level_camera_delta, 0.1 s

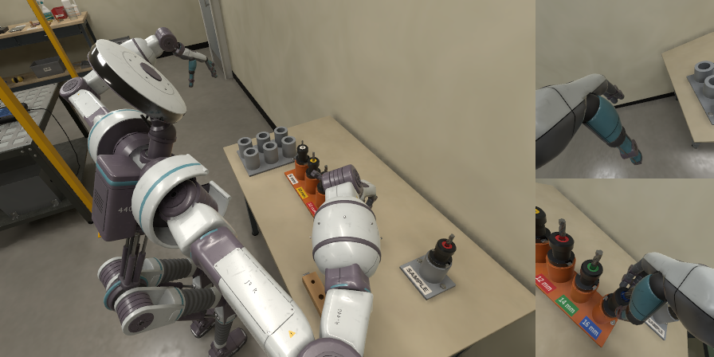R 220 751 621, -1 100 1, 81 0 59, 40, tips 21 28 153, 34 89 154, 8 87 154. L -395 585 1423, 0 100 0, -75 0 -66, 119, tips 22 14 152, 30 -130 154, 6 -130 154. Camera 916, -7 68 73, 99 10 0

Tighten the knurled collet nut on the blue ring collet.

R500499501499543499485t503530492i498485497m500485495 L500500500
